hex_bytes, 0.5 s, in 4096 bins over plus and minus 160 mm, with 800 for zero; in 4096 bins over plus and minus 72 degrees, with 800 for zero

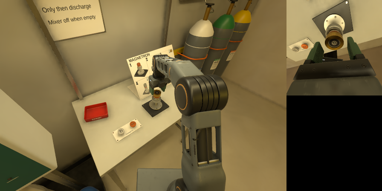R 86 482 538, 0 100 0, 92 0 39, 66. Base. Head 1 44. Camera 637, 0 70 71, 100 0 0

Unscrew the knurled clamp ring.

8028008F280080080088B800800800800800
